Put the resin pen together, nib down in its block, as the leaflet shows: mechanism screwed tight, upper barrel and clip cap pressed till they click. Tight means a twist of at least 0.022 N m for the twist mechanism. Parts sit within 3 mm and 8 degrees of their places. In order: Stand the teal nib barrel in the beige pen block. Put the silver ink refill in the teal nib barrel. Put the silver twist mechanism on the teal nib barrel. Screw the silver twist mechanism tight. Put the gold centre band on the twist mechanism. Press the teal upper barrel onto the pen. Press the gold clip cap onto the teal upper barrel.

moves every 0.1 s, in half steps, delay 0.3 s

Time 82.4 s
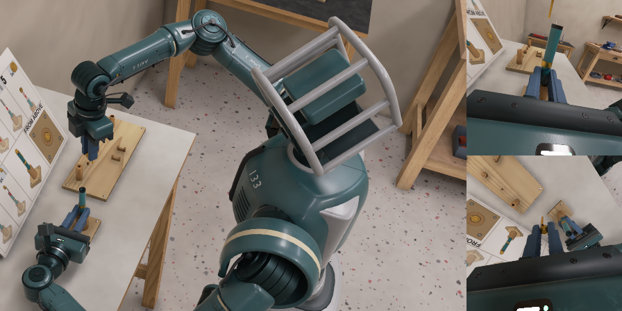C543 R465742495500600500570500428013e522681546 L464771481524500597597500476014e509765381

R497526470500472502500
R500518488500480500500
R500510498500488500500
hold
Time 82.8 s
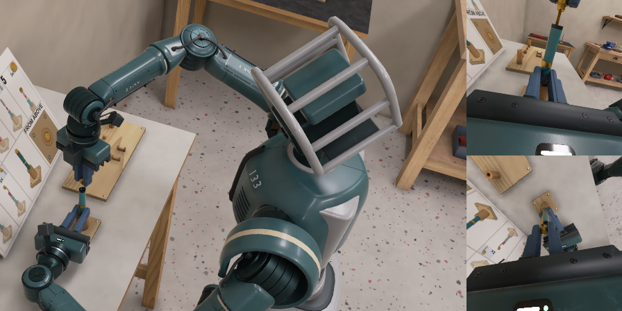C543 R464747481500600500586500449013e516685535 L464771481524500597597501476014e509765381

hold
hold
R498504502
R498506504
R498510504
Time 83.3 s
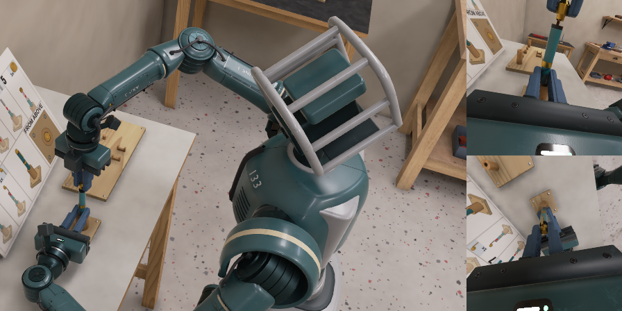C543 R464749480500600500590500456013e515686534 L464771481524500597597501476014e510765381

R500510502
R500512500
R500512500
R500512500
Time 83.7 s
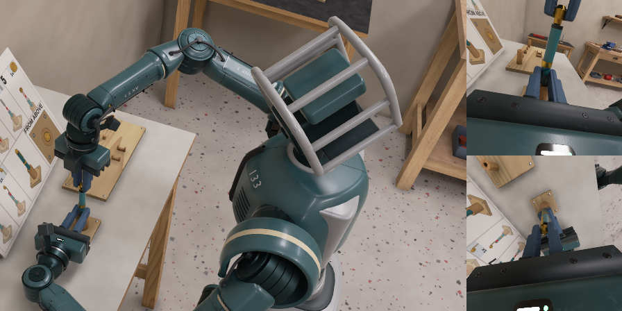C543 R464750480500600500590500456013e515687534 L464771481524500597597500476014e510765381

R500516500
R500518500
hold
hold
